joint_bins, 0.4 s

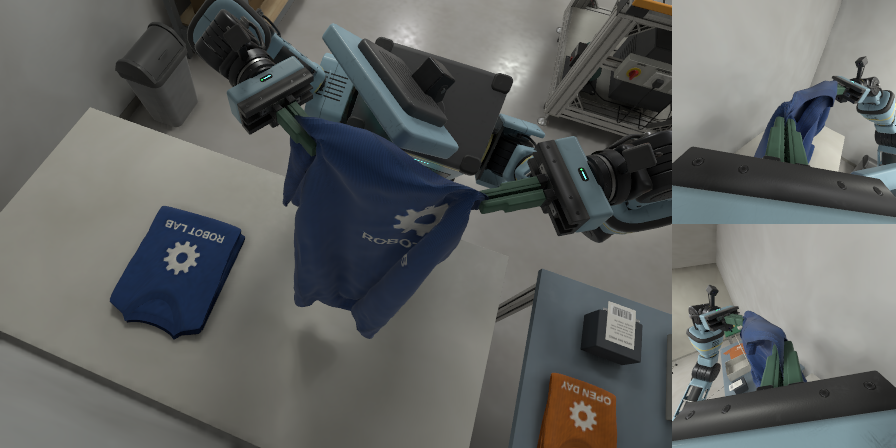R joints 5 147 63 66 -4 44 -34, 530 -116 727, 50 87 -5, 87 -50 0, 3. L joints 158 28 -55 58 -66 71 -6, 527 121 728, 49 -85 -17, -86 -50 1, 3. Torso joints 364. Base. Camera 823 13 1159, -41 -12 -91, -37 93 4

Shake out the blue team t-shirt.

127 126 128 135 128 122 126 0 123 133 129 136 128 126 129 12 128 128 128 128
